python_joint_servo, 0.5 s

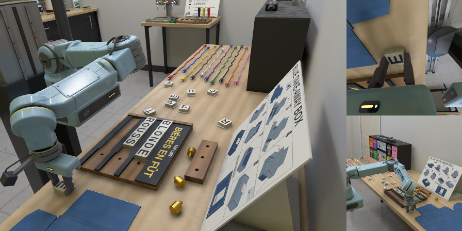R joints 9 80 -81 99 53 96 135, 399 -418 22, 0 0 -100, -100 0 0, 35. Torso joints 512. Base. Camera 868 -736 473, -34 80 -49, 93 38 -4
arm.servo_j([0.156, 1.403, -1.414, 1.721, 0.927, 1.668, 2.353])
arm.gripper.move(0.035)
torso.move(0.512)
base.move(0.000, 0.000, 0.000)

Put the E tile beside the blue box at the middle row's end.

arm.servo_j([0.080, 1.331, -1.453, 1.660, 0.816, 1.736, 2.456])
arm.gripper.move(0.000)
